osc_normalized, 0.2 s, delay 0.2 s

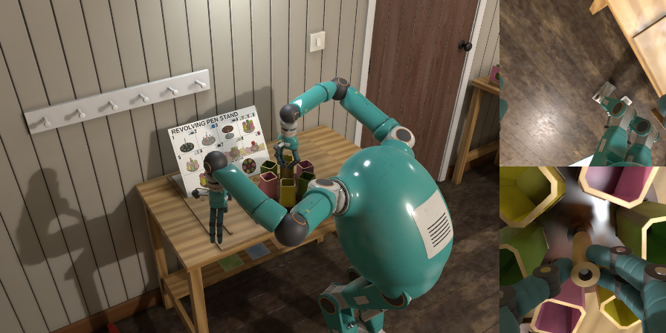R 393 84 955, 4 -1 -100, 99 12 4, 12, tips 0 -16 144, 12 11 146, -12 16 146. L 262 548 1009, 0 0 -100, 61 -79 0, 126, tips 0 75 145, 12 -74 147, -12 -74 147. Base. Camera -673 1273 1998, 61 -57 -55, -69 -72 -3

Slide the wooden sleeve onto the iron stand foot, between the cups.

[0.003, -0.006, -0.045, 0.000, 0.000, 0.000, 1.00, 0.000, 0.000, 0.000, 0.000, 0.000, 0.000, 0.000, 0.000, 0.000, 0.000, 0.000, 0.000, 0.000, 0.000, 0.000, -1.00, 0.000, 0.000, 0.000, 0.000, 0.000, 0.000, 0.000, 0.000, 0.000, 0.000, 0.000, 0.000]
